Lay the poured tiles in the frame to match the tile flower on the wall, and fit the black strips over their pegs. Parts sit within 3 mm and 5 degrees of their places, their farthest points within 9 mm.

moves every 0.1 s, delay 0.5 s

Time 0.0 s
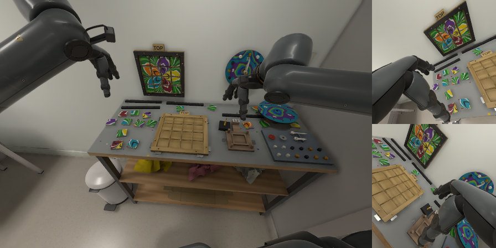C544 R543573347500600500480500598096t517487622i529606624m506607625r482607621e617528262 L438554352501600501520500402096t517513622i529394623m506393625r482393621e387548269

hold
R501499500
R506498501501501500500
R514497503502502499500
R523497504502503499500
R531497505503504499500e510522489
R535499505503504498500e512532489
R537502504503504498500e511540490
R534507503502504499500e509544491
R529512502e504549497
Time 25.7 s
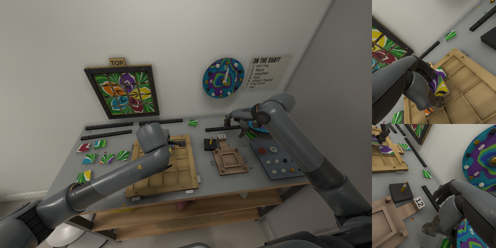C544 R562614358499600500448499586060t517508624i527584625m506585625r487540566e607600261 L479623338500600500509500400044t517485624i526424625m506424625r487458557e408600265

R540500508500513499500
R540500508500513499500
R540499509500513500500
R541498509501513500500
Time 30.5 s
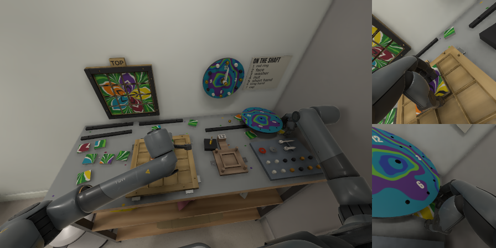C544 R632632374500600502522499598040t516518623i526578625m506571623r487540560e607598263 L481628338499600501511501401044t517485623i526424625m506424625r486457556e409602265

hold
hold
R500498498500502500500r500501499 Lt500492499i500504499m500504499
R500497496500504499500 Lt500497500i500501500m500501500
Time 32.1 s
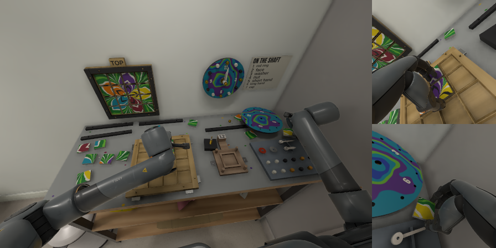C544 R633621359510599500558494581040t516518623i526578625m506571624r486543557e606602253 L477624338500600501505501400059t517491623i527414625m506416625r487459561e406600263

R463490492499490502500 L463499497500519500500r500500501
R457490493499489502500 L463499498499519500500
R451491493499488502500 L462500498499519500500
R448492494499487502500 L463500498500519500500
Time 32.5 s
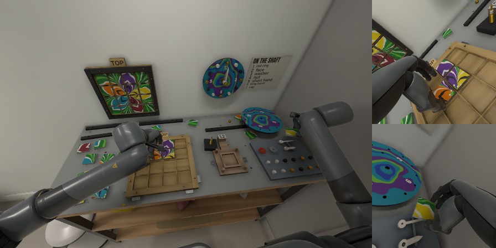C544 R626614353507600504553493585040t516518623i526578625m506571624r486543557e607603247 L463622337500600500478500402060t517492623i527415625m506415625r487460566e391593253

R447493494499487502500t503509499i499491499e499501503 L464500497500519500500
R446495494499489502500e499500506 L463500497499519500500
R446496494499491502500 L463501497499519499500
R446497494499492501500 L463501498500520499500
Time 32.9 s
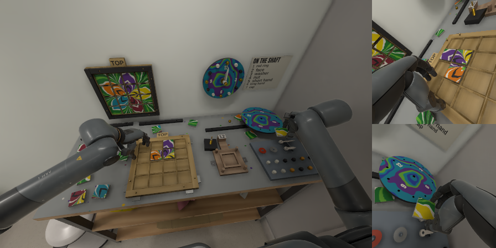C544 R607610350504600504538495592040t516518623i526578625m506571624r486543557e606605246 L446622336500600500451500413060t517492623i527415625m506415625r487460567e380583243

R446498494500493501500 L463501498500520500500
R446499494500494501500 L464501498500519500500
R446500494499495501500 L464501497499519500500
R447501494499497501500 L464502497499520500500
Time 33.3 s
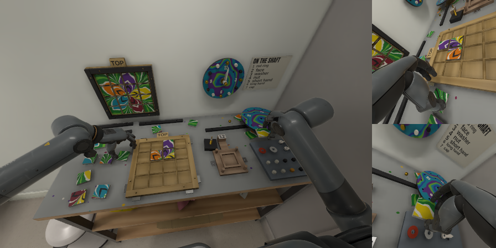C544 R584608348501600503523497597040t517518623i526578625m506571624r486543557e605605248 L430622335500600500428500430060t517492623i527415625m506415625r487460567e375574238

R450501494500498501500 L464502498500520500500
R454502494 L464502498500519500500
R458502494 L467503498500518501500
R462502494e486502523 L472504498500516501500
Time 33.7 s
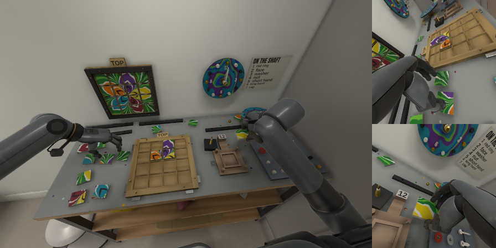C544 R563608346500600502514497599040t517518623i526578625m506571624r486543557e603606254 L416622334500600500413500450060t517492623i527415625m506415625r487460567e375572238

R464503495t500509499 L480505499500511500500
R464504496 L487505499500506500500
R465505496 L494503499500503501500
R464507495
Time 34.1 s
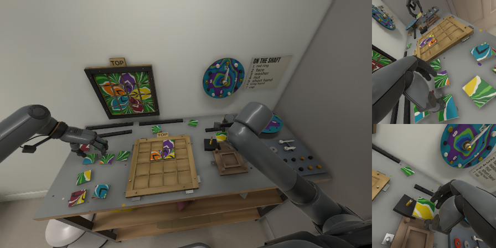C544 R539609343500600503512498599040t517518623i526578625m506571624r486543557e596608267 L399624333500600500402500481060t517492623i527415625m506415625r487460567e377573244

R460511495
R457515495
R461521496
R470524497
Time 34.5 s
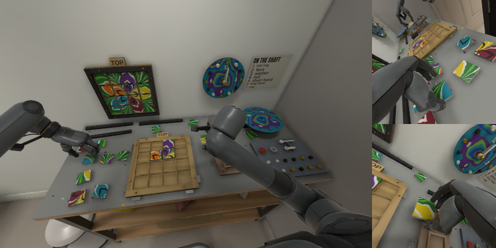C544 R524610341500600502512498599040t516518623i526578625m506571624r486543557e588609276 L392625332500600500400501493060t517492623i527415625m506415625r487460567e378573247

R483520498
R493514499e500500499
R498507500
R500502500
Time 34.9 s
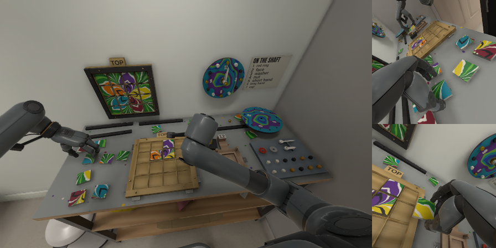C544 R506617339500600502512498599040t516518623i526578625m506571624r486543557e577612281 L393625332500600500400500493060t517492623i527415625m506415625r487460567e378573247

hold
hold
R500502501500499500500 L501507501
R499506501 L501513502499500499500
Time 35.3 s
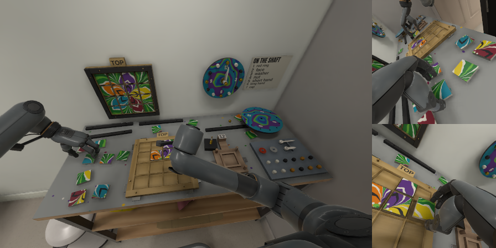C544 R501624339500600502512498599040t516518623i526578625m506571624r486543557e575612281 L392625332500600500400500493060t517492623i527415625m506415625r487460567e378573247

R499510501t503509499 L501515502
R499512501500499500500 L500513502
R500510500 L500511500
R500506500 L500507499
R500502500
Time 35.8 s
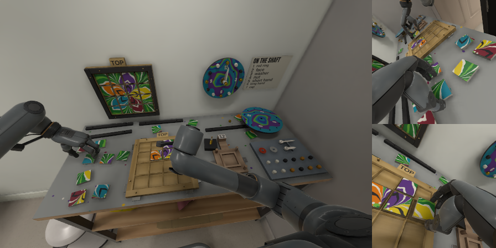C544 R501625339500600502511498599040t516518623i526578625m506571624r486543557e575612281 L393628333500600500400500493060t517492623i527415625m506415625r487460567e379575248

hold
hold
Rt500507499i499493499 Lt500497500i500503500m500503500
Rt500502500i500498500 Lt500494500i500505500m500505500
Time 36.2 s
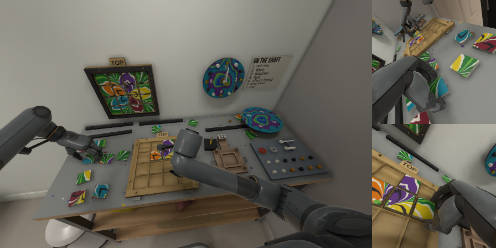C544 R501629339500600502510498599040t517518623i526578625m506571624r486543557e576613279 L393633333501600500400501493060t517492623i527415625m506416625r487460567e380576249

Rt500499500i500501500m500501500
Rt501499500i500501500m500502500 Li500505500m500505500
Rt501498500i500502500m500503500 L500502500500500500500t500495500i500505500m500505500
Rt500498500i500502500m500503500 Li500505500m500505500
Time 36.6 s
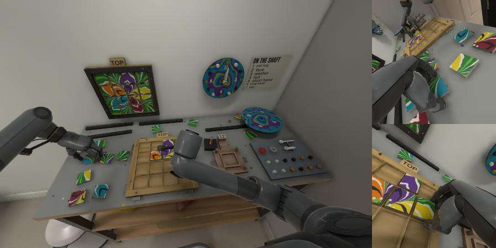C544 R501630339500600502510498599040t517518623i526578625m506571624r486543557e576613279 L393633333501600500400501493059t517492623i527416625m506416624r487460567e380576249

R500497500t500494500i501505500m500507500r500499502 Lt500495500i500505500m500505500
R501494499t500493500i501506500m500510501r500499505 L500501500i499505500m500505500
R504491500499499500500i500503500m500509501r500499505 L501500500t500499500i500501500m500500501
R509488502499497499500t500497500i500501500m500506501r500499505 L501498500t500495500i500502500m500501500r500500499
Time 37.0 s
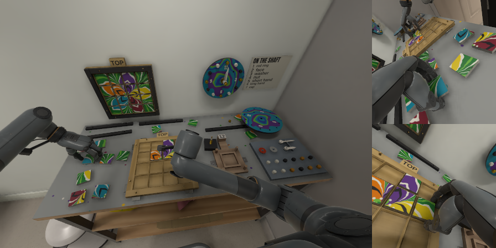C544 R501630340500600502510498599043t517516623i526579625m506572624r486543557e576613280 L393633333501600500400501492050t517488623i526422625m506421624r487460567e380576249

R518487507500494498500r500499505 L502491500t501491499i500503499m500502499r500500497
R527487512500491497500r500499505 L507484499500498500500t501488499i500505499m500505498e495491496
R534490515500489496500 L522479496500494500500r500500497
R537494517500488496500 L538478492500491500500t501489499i499507499m500506499r500500497
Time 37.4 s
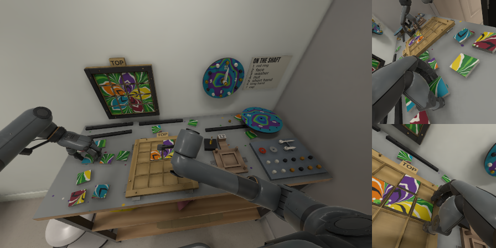C544 R502627339499600502510498599057t517510624i527585625m506582624r487542561e576613280 L393633333501600500400501492046t517487624i526425625m506425625r487460567e380576249

R535496517500488496500e530483493 L548483489500488500500r500500497
R531498516500490496500e526484493 L552489488500487500500r500500497
R529499515500491497500e522486492 L553495488500487500500r500500497
R530500515500491497500 L553497489500486500500
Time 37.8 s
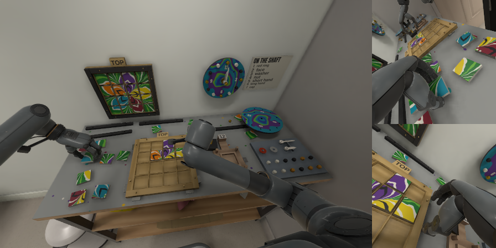C544 R510622343503600502500498600059t517508624i527585625m506584625r487540566e582610280 L395628333501600500401501490044t517486624i526424625m506424624r487460564e379575248

R533500517500492497500 L554498489500486499500r500499497
R535500518500492498500 L554500489500486499500
R538500519500492498500 L553502489500487500500
R541501520500493498500 L550503490500487500500r500499499
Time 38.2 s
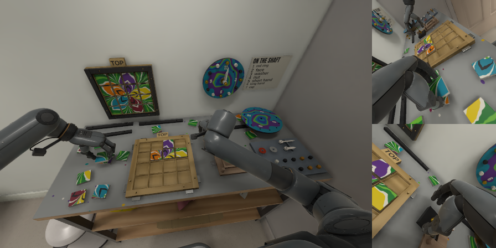C544 R527621351509600502481500598059t517508624i527585625m506584625r487540567e597602276 L419622328500600500405500470044t517486624i526425625m506425625r487460560e375571238

R543502521500494499500 L537504493500484500500
R544503522500494499500 L523505495500480500500
R546503523501493499500 L511503497500472500500
R545503522500493500500 L503501499501463500500
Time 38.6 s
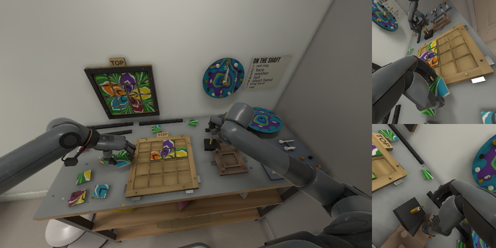C544 R542621359512599503468501595059t517508624i527585625m506584625r487540567e605596272 L443622323500600500413500451044t517486624i526425625m506425625r487459557e375573237

R536502518500493500500 L501500500501456500500
R525501513501494500500 L500500500500452501500
R515501508501496500500 L499499501501455501500
R508501504500497500500 L499499501501463501500
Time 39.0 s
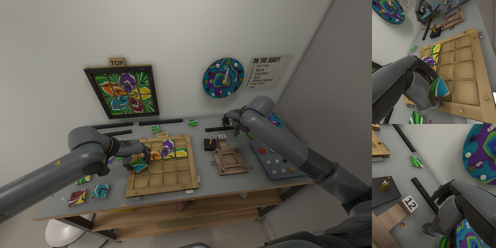C544 R562622368513599504459502591059t517508624i527585625m506584625r487540567e611590268 L454623320500600499432499426044t517486624i526425625m506425625r487458557e377579237

R506500503 L499500501500478501500
R507500502
R507500502
R506500502
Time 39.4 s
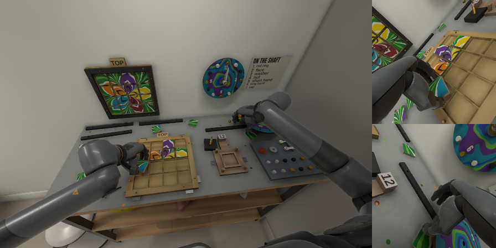C544 R573622374512599505451501587059t517508624i527585625m506584625r487540567e613587269 L454623320501600500485500401044t517486624i526425625m506425625r487458557e382589236

hold
Rt499501500
hold
hold
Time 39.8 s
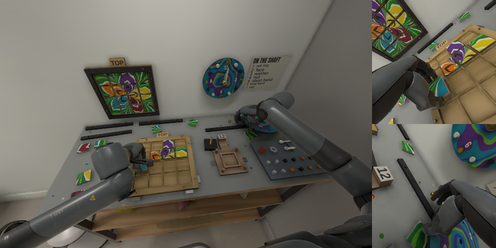C544 R577622375512599506449501586060t517508624i527585625m506584625r487540567e613586269 L454623321500600500512500401044t517486624i526425625m506425625r487458557e388596240

R503500501 L499503499500501500500
R507500502 L499507500
R509500502 L499511500500501500500
R510500503 L500513500
R509500503 L500510500
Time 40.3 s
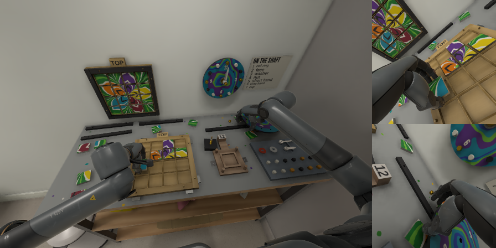C544 R578622375512599506450501586059t517509624i527585625m506584625r487540567e613586269 L454623321500600500512500401044t517486624i526425625m506425625r487458557e388596240

R507500502 L501506500
R504500501
L500501499
hold
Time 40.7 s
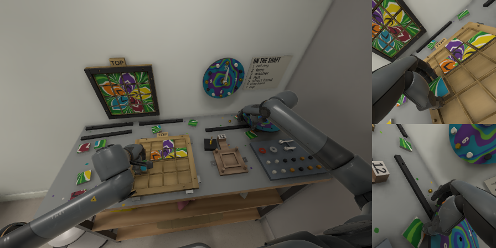C544 R580623376512599506449501586059t517509624i527585625m506584625r487540567e613585269 L454627321500600500510500401044t517486624i526425625m506425625r487458557e388597238

hold
R499500499500499499500 Lt500494500i500503500m500503500
R499500499501498498500 Lt500501500i500501500m500501500
R499499497502495498500 Li500499500m500499500
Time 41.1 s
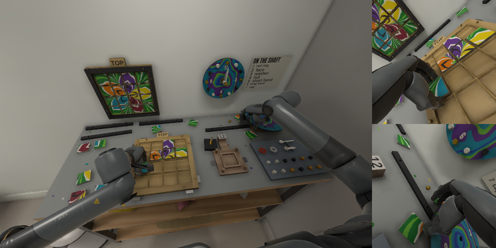C544 R583623377512599506449501586059t517509624i527585625m506584625r487540567e614585269 L454629321500600500510500401044t517486624i526425625m506425625r487458557e388597238

R498500495502493498500 Lt500502500i500498500m500498500
R497499493503491497500 Lt500502500i500497500m500498500
R498500492504488496500 L499499500500501500500t500503500i500497500m500497500
R498499491506486496500 L496492501500502500500t500507500i501489500m500489500r500501504
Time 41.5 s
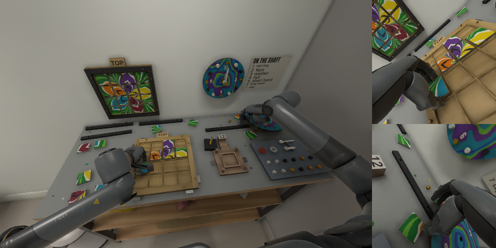C544 R583623377514599506448502586059t517509624i527585625m506584625r487540567e614585269 L454629321500600500510500400045t516486624i526425625m506424625r487458557e388597238

R497499491506486496500 L492486503500504500500t500511500i501486500m500486500r500501505
R497499491506485496500 L480486507500510500500t500515500i502483500m500483500r500501505
R498499491506485496500 L468489510500516500500t501510500i501489500r500501506
R498499491507485497500 L462492512500518499500r500501505
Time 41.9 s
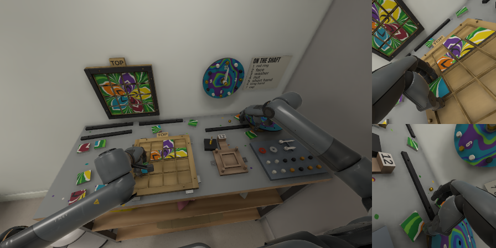C544 R582622374517598513437501577059t517509624i527585625m506584625r487540567e615584266 L454629321500600500509500400050t516489624i526422625m506422625r487458557e388597238

R498499491507485497500 L461495512500519499500
R499500491507485498500 L462497512500519500500r500500502
R500501491507485498500 L461497512500519500500
R501501492507485498500 L461498512499519500500
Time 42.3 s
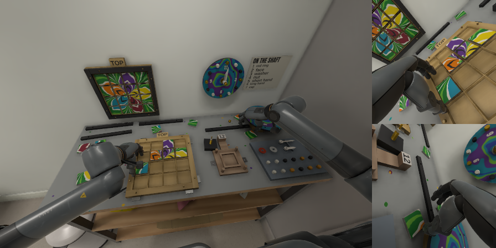C544 R581622371519595526421499561059t517509624i527585625m506584625r487540567e617582261 L445624323500600500495500400082t516503624i528404625m506404625r487459563e381589234

R502501492508485499500 L461499512500519500500
R503503492508485500500 L461500512500519500500
R504504492507485500500 L462500512500519500500
R505506493507485500500 L462499512500520500500
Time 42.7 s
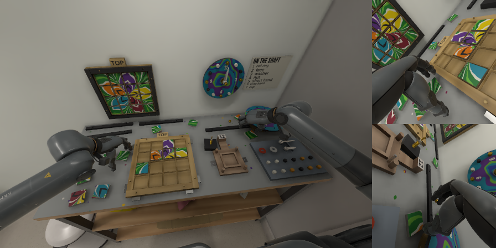C544 R580622368515591539410496544059t517509624i527585625m506584625r487540567e619582257 L431622328500600500470500405085t517504624i528403625m506403625r487460566e376579229

R506507494508485500500 L462500512499520500500
R507507494508485501500 L462501512499520500500
R508508495507485501500 L461501512500520500500
R508508496507486501500 L462502512500519500500
